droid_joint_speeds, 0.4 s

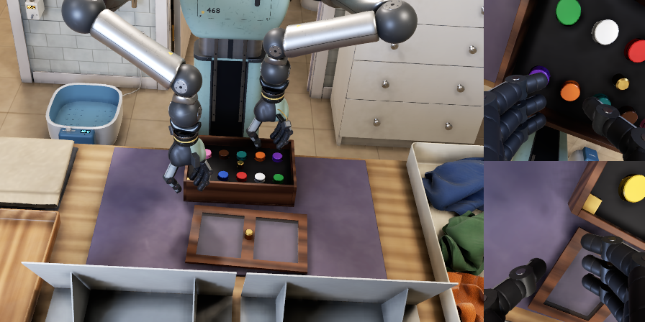R joints 101 24 -115 98 -67 8 44, 521 -106 118, -1 3 -100, -50 86 3, 35, tips 0 -27 145, 23 25 147, 0 25 147, -23 25 147. L joints 101 27 -112 133 -71 -4 -56, 350 104 130, -1 -1 -100, 35 -94 0, 36, tips 0 28 145, 23 -25 146, 0 -26 147, -23 -25 147. Torso joints 768. Base. Camera 1822 -46 1314, -76 4 -65, 1 100 6

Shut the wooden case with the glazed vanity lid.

[-0.22, -0.76, -0.03, -1.02, 0.07, 0.26, -0.16, 0.73, 0.000, 0.000, 0.000, 0.000, 0.000, 0.000, 0.000, 0.000, 0.000, 0.000, 0.000, 0.000, 0.36, 0.88, -0.24, 0.12, -0.07, 0.18, -0.18, 0.72, 0.000, 0.000, 0.000, 0.000, 0.000, 0.000, 0.000, 0.000, 0.000, 0.000, 0.000, 0.000, 0.000, 0.000, 0.000, 0.000]
